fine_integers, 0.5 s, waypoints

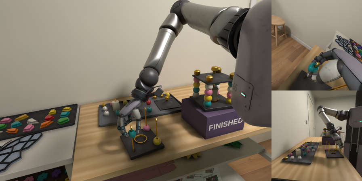R 386 -113 916, -16 30 -94, 89 46 0, 21, tips 13 23 104, 20 56 105, 5 57 105, -8 36 47. Base. Camera 255 316 1239, 22 -91 -36, -98 -20 -9
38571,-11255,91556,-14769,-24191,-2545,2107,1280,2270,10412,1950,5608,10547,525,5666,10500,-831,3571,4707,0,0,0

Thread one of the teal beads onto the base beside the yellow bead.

38509,-11376,85079,-14801,-24196,-2566,654,1281,2568,10313,1949,5506,10448,525,5463,10401,-829,3575,4699,3,8,2
